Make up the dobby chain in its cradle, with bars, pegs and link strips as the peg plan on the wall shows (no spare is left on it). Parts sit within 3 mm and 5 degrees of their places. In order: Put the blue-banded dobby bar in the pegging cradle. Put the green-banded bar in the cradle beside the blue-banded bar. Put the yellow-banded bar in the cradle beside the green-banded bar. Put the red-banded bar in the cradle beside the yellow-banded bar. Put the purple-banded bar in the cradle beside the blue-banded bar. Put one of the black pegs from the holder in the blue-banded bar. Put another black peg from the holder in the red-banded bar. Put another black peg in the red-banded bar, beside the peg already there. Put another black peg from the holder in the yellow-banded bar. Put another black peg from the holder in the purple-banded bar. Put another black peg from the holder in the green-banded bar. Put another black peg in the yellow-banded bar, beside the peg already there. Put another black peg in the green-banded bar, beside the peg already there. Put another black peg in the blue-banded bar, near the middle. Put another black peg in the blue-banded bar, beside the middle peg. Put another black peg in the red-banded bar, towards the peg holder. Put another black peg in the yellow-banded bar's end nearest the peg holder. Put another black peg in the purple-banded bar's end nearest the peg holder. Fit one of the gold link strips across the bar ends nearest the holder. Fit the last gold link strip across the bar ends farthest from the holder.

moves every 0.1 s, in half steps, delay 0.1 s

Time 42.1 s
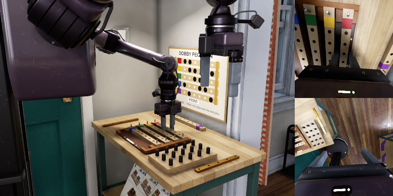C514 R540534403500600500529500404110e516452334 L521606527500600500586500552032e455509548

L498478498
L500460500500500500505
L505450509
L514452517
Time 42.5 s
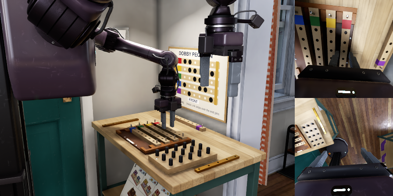C514 R540534403500600500529500404110e516452334 L522599528500600500586500552032e454507549

L527470533
L538488546
L549496559e542492484
L556498568
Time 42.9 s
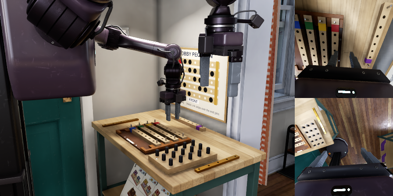C514 R540534403500600500529500404110e516452334 L530595538500600499586500552037e460505547

L560498570
L556500568
L547506557
L538510546
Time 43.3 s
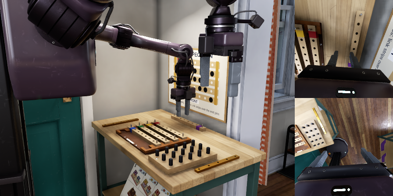C514 R540534403500600500529500404110e516452334 L543596553500600499586501552037e474504539

L523510530
L512504517
L503500506
L498498500
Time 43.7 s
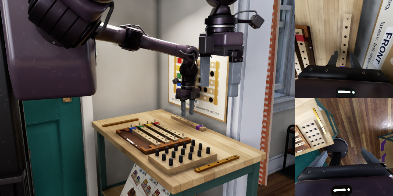C514 R540534403500600500529500404110e516452334 L547597558500600499586500552037e481505533

hold
hold
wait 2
L496496496
L495496493
